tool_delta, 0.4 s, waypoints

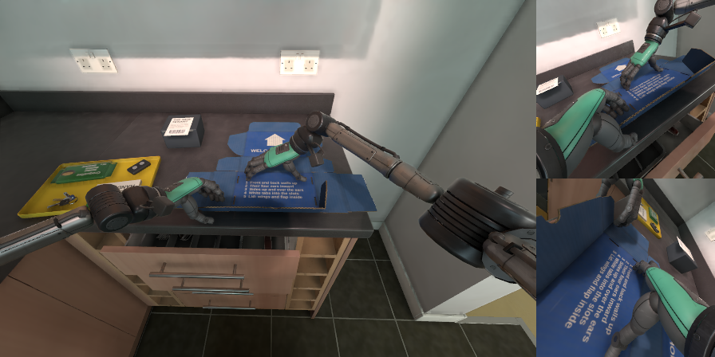R 22 460 466, -1 100 6, -100 -1 5, 96, tips 15 -37 106, 21 130 107, 4 132 107, -13 130 105, -30 123 86. L -135 425 335, 46 88 9, -27 23 -93, 45, tips 15 -17 124, 21 -77 125, 4 -77 125, -12 -77 122, -27 -80 109. Base. Head 2 40. Camera 456, 0 69 72, 100 0 0

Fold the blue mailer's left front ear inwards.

R500499507501501500500t501502502i500500501m499495504r500500500l499502498 L498497500500500500501t500501501i500500500m500499500r500500500l500500500 B500500500 E500500
